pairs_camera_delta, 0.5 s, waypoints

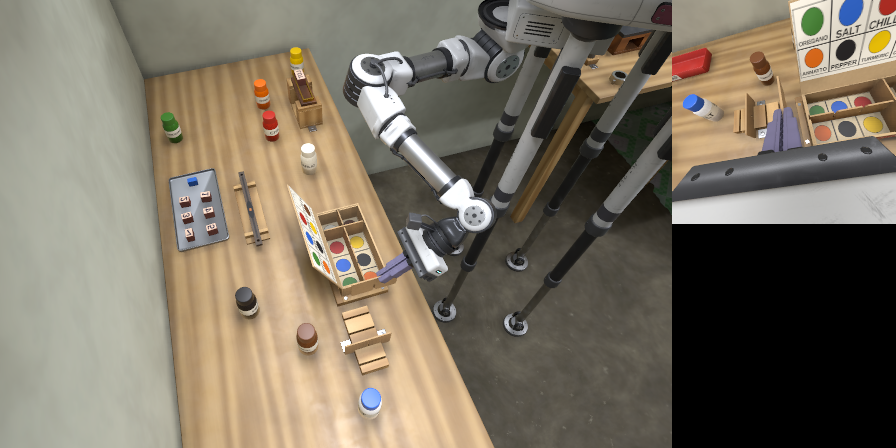R 100 107 923, -74 56 38, -30 -78 55, 2. Base. Camera 1755, 0 -57 -82

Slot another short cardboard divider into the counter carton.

position x=-29 y=-95 z=+60 rotation rx=-0.5 ry=+0.4 rz=-0.3 grip=-2
